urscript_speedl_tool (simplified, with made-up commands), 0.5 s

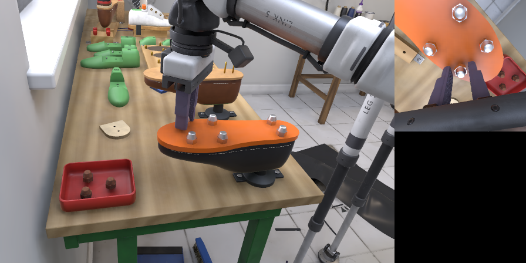R 6 265 469, 0 100 0, -33 0 -94, 25. Camera 395, 5 53 85, 99 -10 0

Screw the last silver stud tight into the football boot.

speedl(in_tool([0.000, 0.000, -0.001, 0.00, 0.01, -1.82]), a=5)
rq_move(197)
